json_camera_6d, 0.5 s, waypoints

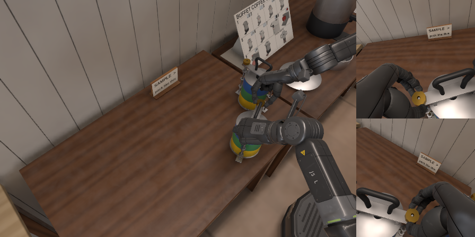R 291 -60 899, -17 78 60, -83 -44 34, 21, tips 15 28 124, 24 65 126, 6 63 125, -10 41 58, -21 40 53. L 225 47 821, 13 30 95, 94 27 -21, 22, tips 16 -26 124, 24 -62 126, 6 -62 125, -9 -40 60, -21 -40 54. Base. Camera 883, -1 -59 -81
{"right": {"position": [0.291, -0.060, 0.899], "rotation": [-0.533, 0.435, -0.725, -0.828, -0.444, 0.342], "gripper": 0.021, "thumb": [0.015, 0.028, 0.124], "index": [0.024, 0.065, 0.126], "middle": [0.006, 0.063, 0.125], "ring": [-0.010, 0.041, 0.058], "little": [-0.021, 0.040, 0.053]}, "left": {"position": [0.225, 0.047, 0.821], "rotation": [0.315, -0.917, 0.245, 0.940, 0.266, -0.212], "gripper": 0.022, "thumb": [0.016, -0.026, 0.124], "index": [0.024, -0.062, 0.126], "middle": [0.006, -0.062, 0.125], "ring": [-0.009, -0.040, 0.060], "little": [-0.021, -0.040, 0.054]}, "base": [0.000, 0.000, 0.000]}

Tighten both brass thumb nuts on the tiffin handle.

{"right": {"position": [0.290, -0.059, 0.897], "rotation": [-0.907, 0.024, -0.419, -0.283, -0.773, 0.568], "gripper": 0.006, "thumb": [0.018, 0.041, 0.121], "index": [0.023, 0.058, 0.123], "middle": [0.006, 0.057, 0.123], "ring": [-0.010, 0.043, 0.056], "little": [-0.021, 0.041, 0.051]}, "left": {"position": [0.223, 0.046, 0.821], "rotation": [0.815, -0.579, -0.022, 0.487, 0.705, -0.516], "gripper": 0.006, "thumb": [0.016, -0.041, 0.120], "index": [0.023, -0.052, 0.123], "middle": [0.006, -0.057, 0.123], "ring": [-0.010, -0.042, 0.057], "little": [-0.021, -0.041, 0.052]}, "base": [0.000, 0.000, 0.000]}
